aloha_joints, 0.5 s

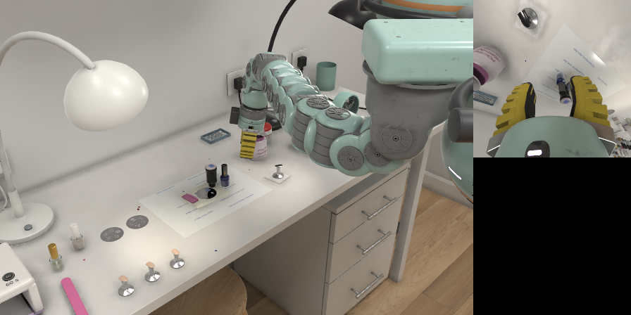R joints 26 32 24 0 5 -30 -75, 513 -420 113, 16 0 -99, -2 100 -1, 53. Torso joints 522. Camera 465 683 718, 6 -86 -50, -100 -6 -2
[0.453, 0.558, 0.420, -0.007, 0.080, -0.521, -1.314, 0.61, 0.522]

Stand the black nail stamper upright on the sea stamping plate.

[0.458, 0.548, 0.339, -0.012, 0.203, -0.490, -1.186, 0.59, 0.522]
